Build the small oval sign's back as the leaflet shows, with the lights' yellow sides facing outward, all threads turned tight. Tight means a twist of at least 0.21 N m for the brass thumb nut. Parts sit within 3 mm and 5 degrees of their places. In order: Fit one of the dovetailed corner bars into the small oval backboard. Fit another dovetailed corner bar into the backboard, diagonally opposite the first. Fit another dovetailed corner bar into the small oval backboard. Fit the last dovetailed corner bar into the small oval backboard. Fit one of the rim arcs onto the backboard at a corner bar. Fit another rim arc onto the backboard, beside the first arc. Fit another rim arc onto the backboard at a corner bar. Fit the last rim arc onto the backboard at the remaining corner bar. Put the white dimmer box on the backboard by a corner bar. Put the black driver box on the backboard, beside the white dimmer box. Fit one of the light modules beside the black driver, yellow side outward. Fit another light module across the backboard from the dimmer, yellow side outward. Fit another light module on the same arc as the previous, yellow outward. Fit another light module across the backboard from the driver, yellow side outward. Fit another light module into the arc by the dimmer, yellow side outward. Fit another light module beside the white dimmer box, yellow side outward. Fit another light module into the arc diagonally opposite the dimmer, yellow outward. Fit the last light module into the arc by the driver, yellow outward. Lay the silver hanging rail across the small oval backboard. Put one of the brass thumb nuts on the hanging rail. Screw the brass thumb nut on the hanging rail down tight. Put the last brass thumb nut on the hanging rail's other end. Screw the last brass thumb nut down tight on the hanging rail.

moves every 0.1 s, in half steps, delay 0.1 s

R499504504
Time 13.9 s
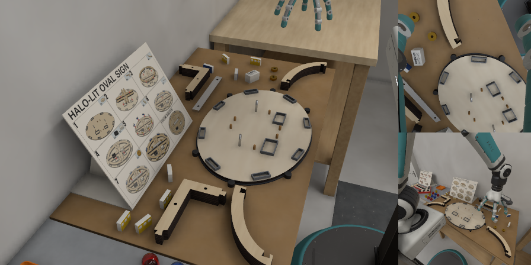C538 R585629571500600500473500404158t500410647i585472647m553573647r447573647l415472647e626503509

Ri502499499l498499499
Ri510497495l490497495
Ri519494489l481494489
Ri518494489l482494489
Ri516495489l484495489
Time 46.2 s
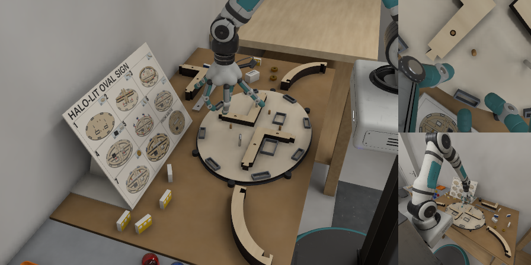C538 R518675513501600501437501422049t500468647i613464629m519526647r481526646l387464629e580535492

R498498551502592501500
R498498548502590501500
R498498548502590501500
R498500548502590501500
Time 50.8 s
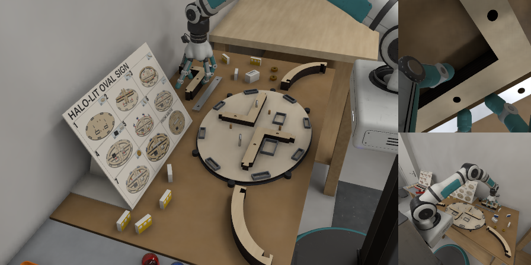C538 R499691582500600499593500463049t500468647i613464629m519526647r481526646l387464629e566573527

hold
hold
hold
R500502500502500501500
R499504502
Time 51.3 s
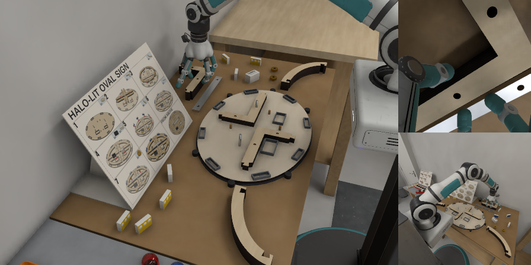C538 R499690582500600500593500463049t500468647i613464629m519526647r481526646l387464629e566573527

hold
hold
R503498500
hold
hold
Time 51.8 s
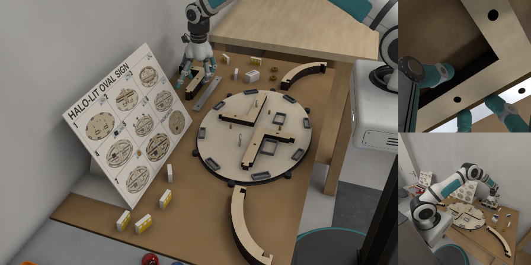C538 R499691582500600500593500463049t500468647i613464629m519526647r481526646l387464629e566573527

hold
Rt500514499m495493499r505493500
hold
Rt500512500m496494500
Rt500505500
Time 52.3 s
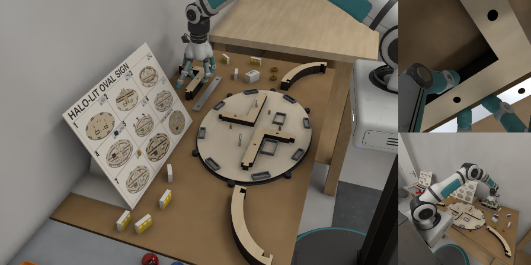C538 R499691582500600500593500463034t500478647i613464629m515521647r484522647l387464629e566573527

Rt500507499m498497500r503497500
Rt500510497m497495498r504495498
Rt500512495m496493497r505493497
Rt500513493m495492496r505491496
Rt500514492m495490495r505489495
Rt500514490m495489494r505487494
hold
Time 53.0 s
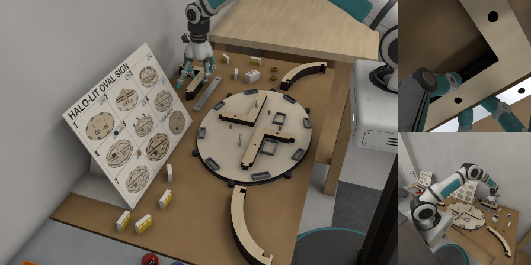C538 R499691582500600500593500463031t500481647i613464629m515521647r486522647l387464629e566573527

hold
R501476498501492498500
R504452495501480498500
R515432486500462500500
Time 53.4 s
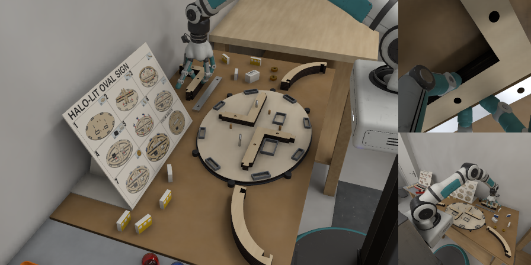C538 R499688582501600500595500467031t500480646i613464629m514521647r485521647l387464629e566570526

R528428474500446500500
R543438460500434500500
R552456452500428500500
R556474448498424499500
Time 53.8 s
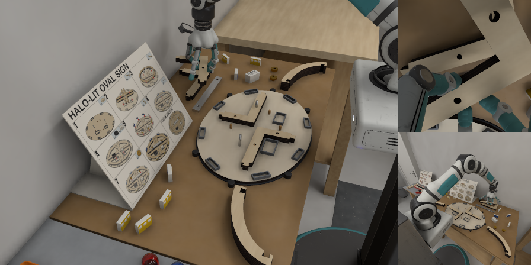C538 R506675576500600501600500509031t500480646i613464629m514521647r485521647l387464629e573555520

R556486448500422497500
R555494449500422497500
R552498452498424499500
R552498452498424499500
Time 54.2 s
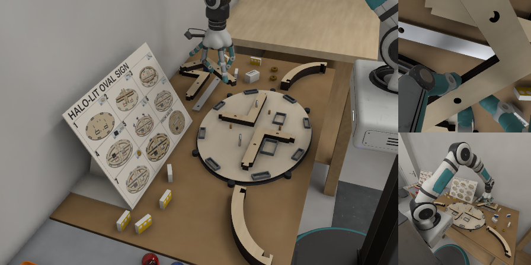C538 R518673565501600501578499562031t500480646i613464629m514521647r485521647l387464629e580545514

R551498454498422499500
R551498454498422499500
R551498454498422499500
R551496454498422499500
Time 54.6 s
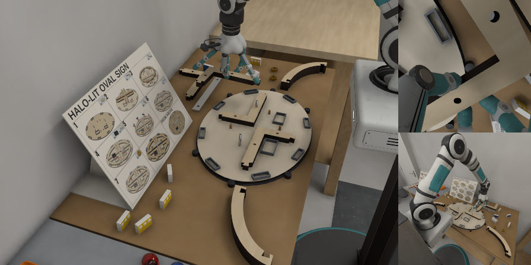C538 R528673555501600501531499595031t500480646i613464629m514521647r485521647l387464629e586538508

R551498454498422499500
R552498452500424500500
R555498452500424500500
R556498451498424499500
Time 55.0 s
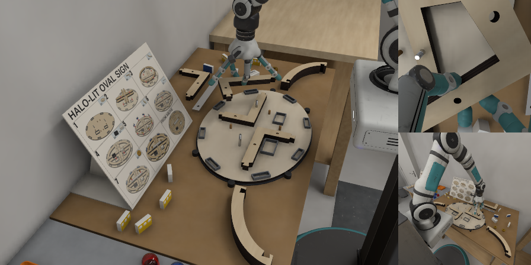C538 R539673545500600501474499597031t500480646i613464629m514521647r485521647l387464629e592532502

R557502449498424499500
R557508446498426499500
R557518446498430499500
R551532454498438499500
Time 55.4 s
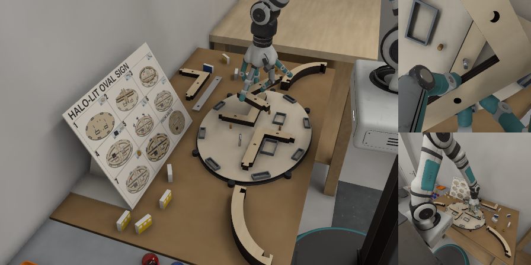C538 R551674533500600501427500568031t500480646i613464629m514521647r485521647l387464629e598528497

R541544464498448499500
R526546480498464499500
R512538492500478500500
R505522497500490500500
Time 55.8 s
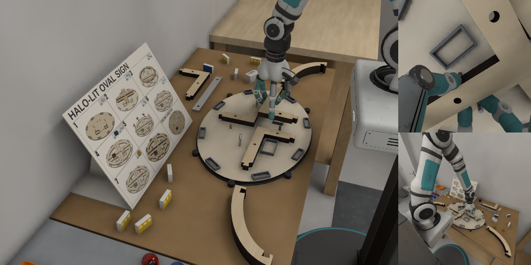C538 R558683527501600501408500539031t500480646i613464629m514521647r485521647l387464629e594530500

hold
hold
hold
R502502501500500503500
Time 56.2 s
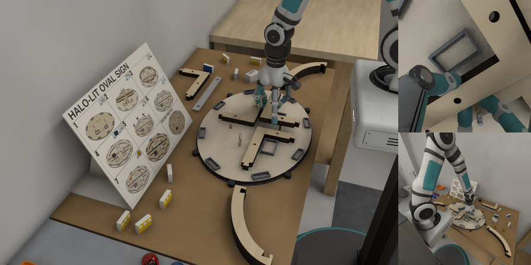C538 R558685527501600501407500537031t500480646i613464629m514521647r485521647l387464629e593531500

R500506503
R500508503500498503500
R499508504500498503500
R500504503500498503500
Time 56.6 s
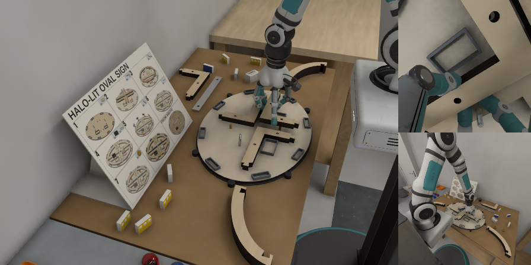C538 R558687527499600501407498536031t500480646i613464629m514521647r485521647l387464629e592532502

hold
hold
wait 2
R503500497
R503502497
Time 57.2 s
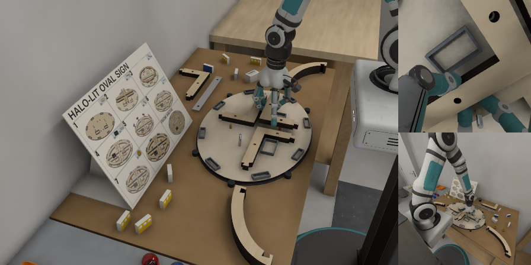C538 R558687527498600501407498535031t500480646i613464629m514521647r485521647l387464629e592532502

R503504500
R502506501
R503508500
R501508498
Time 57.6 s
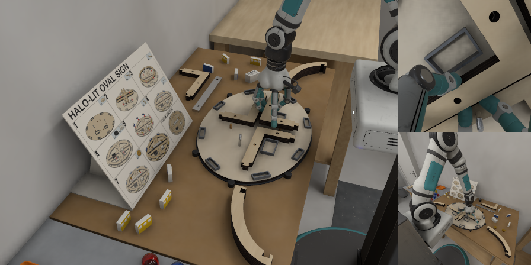C538 R558689527498600501407498535031t500480646i613464629m514521647r485521647l387464629e591533503

R503508500
R503508500
R503508500
R501508498499500502500
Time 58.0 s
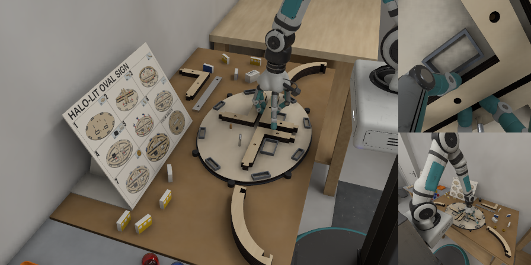C538 R558691527498600501407498535031t500480646i613464629m514521647r485521647l387464629e589534504

R501508498
R503508500t500502502m500497500r500498499
R503498500m500496500r501497499
Rt500503503m500494500r501495498
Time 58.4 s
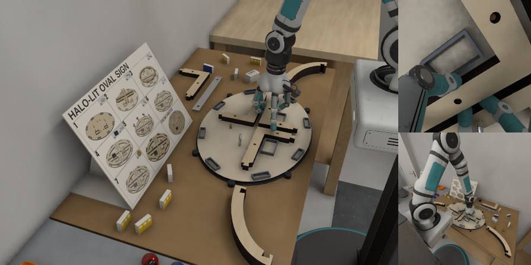C538 R558692527497600501407497535032t500482646i613464629m515522647r485522647l387464629e589534504

Rt500503502m500491498r502492497
Rt500503501m499488496r503489496
R500504500t500502498m499486494r503487495
hold
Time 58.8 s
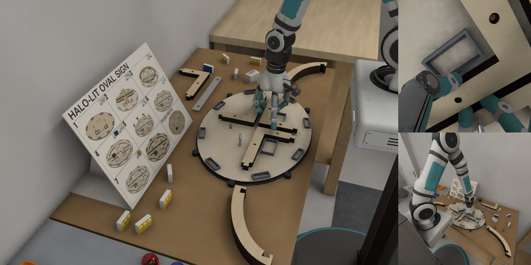C538 R558691527498600500407498536032t500482649i613464629m515522649r485522648l387464629e589534504

Rt500500499m500499500r500499500
Rt500502501m500502501r500502500
Rt500501501
Rm501501500r499501500
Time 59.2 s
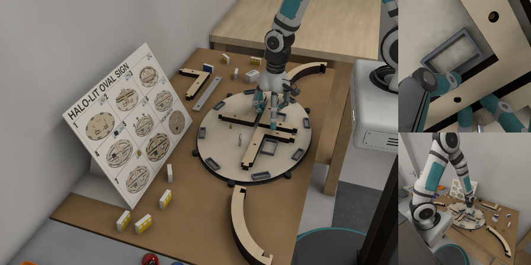C538 R558691527498600500407498535033t500482648i613464629m515523649r485524648l387464629e589534504

R500502500t500498501m501501500r499500500
R500500500t500497501m502501500r498501500
R500486500t500492500m504504499r496504499
R500464500t500487499m506505498r494506499
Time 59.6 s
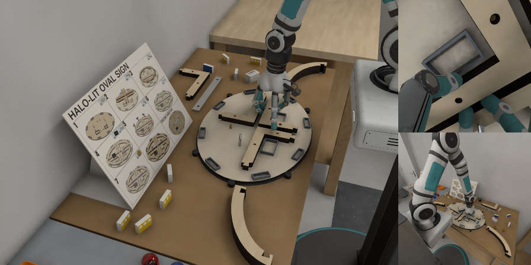C538 R558691527498600500407498535035t500481649i613464629m516525649r484525648l387464629e590533503

R500442500t500484498m507507498r493508499
R503432500t500490499m504504499r495505500
R503438500t500497499m501501500r498502500
R502450501m499498500r501499500
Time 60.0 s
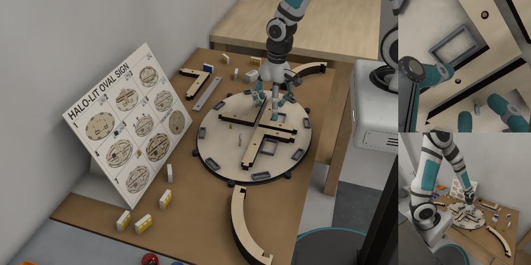C538 R558679527497600501406497535058t500465647i613464629m522530647r477532647l387464629e600526496

R502468501m498497500r502498500
R502486501t500501500m498497500r502497500
Rr502497500
Rr502497500
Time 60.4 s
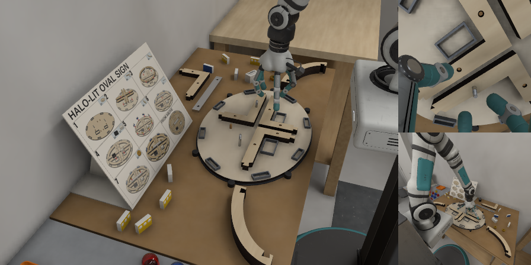C538 R558673527497600501407497535053t500467647i613464629m520527647r479530647l387464629e603525493

Rm499499500
Rr501498500
hold
R502500501
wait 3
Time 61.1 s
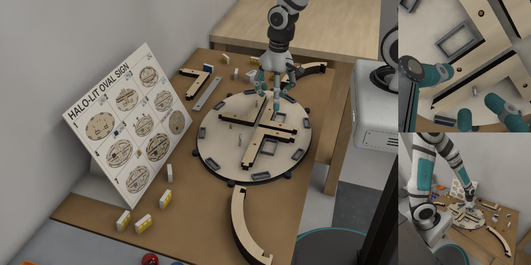C538 R558673527497600500407497535049t500467647i613464629m519526647r481526647l387464629e603525494

B503500500
B512500500
B520499500
B522499500
B514499500
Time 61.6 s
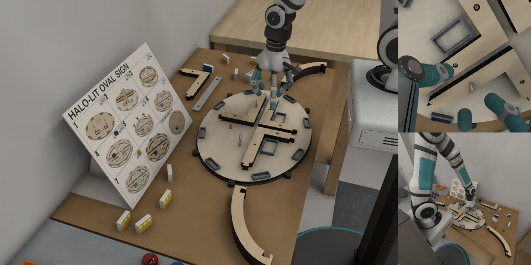C538 R553673529497600501407497535049t500467647i613464629m519526647r481526647l387464629e597525496

hold
hold
hold
hold
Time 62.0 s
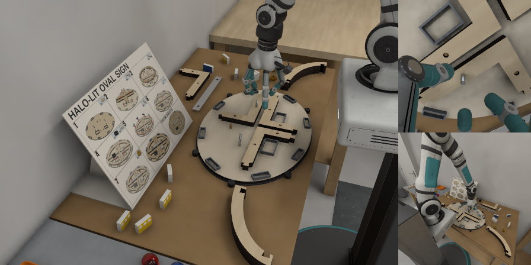C538 R551673530497600501407497535049t500467647i613464629m519526647r481526647l387464629e596525496

hold
hold
hold
hold
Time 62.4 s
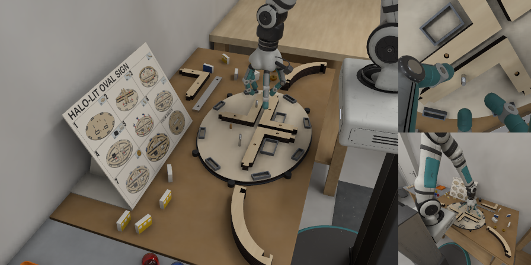C538 R550673530497600500407497535049t500467647i613464629m519526647r481526647l387464629e596525496

R518482500500514500500
R530468505498532499500
R515474534498552499500
R488490566498568499500
